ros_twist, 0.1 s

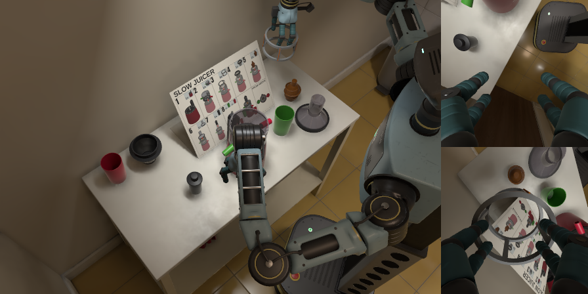R 515 -397 363, 4 1 -100, -55 84 -1, 70, tips 18 -43 131, 19 42 131, -19 40 131, -19 -42 131. L 431 166 303, 0 0 -100, -100 -6 0, 71, tips 18 44 131, 19 -44 131, -19 -44 131, -19 44 131. Base. Camera 279 684 1337, 21 -49 -85, -91 -41 1

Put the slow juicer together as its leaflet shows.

right_twist: {linear: {x: -0.006, y: 0.238, z: 0.034}, angular: {x: 0.00, y: 0.02, z: 0.65}}
right_gripper: {position: 0.112}
right_thumb: {thumb_x: 0.000, thumb_y: 0.000, thumb_z: -0.010}
right_index: {index_x: 0.000, index_y: 0.010, index_z: -0.011}
right_middle: {middle_x: 0.000, middle_y: 0.010, middle_z: -0.010}
right_ring: {ring_x: 0.000, ring_y: -0.010, ring_z: -0.010}
left_twist: {linear: {x: 0.000, y: 0.000, z: 0.000}, angular: {x: 0.00, y: 0.00, z: 0.00}}
left_gripper: {position: 0.072}
left_thumb: {thumb_x: 0.000, thumb_y: 0.000, thumb_z: 0.000}
left_index: {index_x: 0.000, index_y: 0.000, index_z: 0.000}
left_middle: {middle_x: 0.000, middle_y: 0.000, middle_z: 0.000}
left_ring: {ring_x: 0.000, ring_y: 0.000, ring_z: 0.000}
cmd_vel: {linear: {x: 0.000, y: 0.000}, angular: {z: 0.00}}
